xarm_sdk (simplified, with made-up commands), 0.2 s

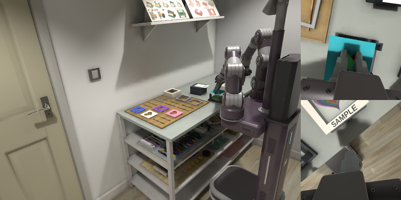R 270 -373 914, 9 -5 -99, -48 -88 -1, 0. L 378 -167 895, 38 2 -92, 6 -100 0, 18. Base. Camera -432 1190 1445, 72 -58 -37, -65 -75 -8
right.set_servo_cartesian([270.0, -372.9, 914.0, -179.7, -6.0, -28.8])
right.set_gripper_position(0)
left.set_servo_cartesian([378.1, -167.4, 895.1, -179.9, -22.4, 3.4])
left.set_gripper_position(164)
base.move(0.0, 0.0, 0.0)

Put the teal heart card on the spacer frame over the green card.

right.set_servo_cartesian([270.0, -373.2, 913.8, -179.7, -6.0, -28.7])
left.set_servo_cartesian([378.2, -167.9, 894.7, -180.0, -22.3, 3.3])
left.set_gripper_position(178)
base.move(-0.2, 0.0, 0.0)
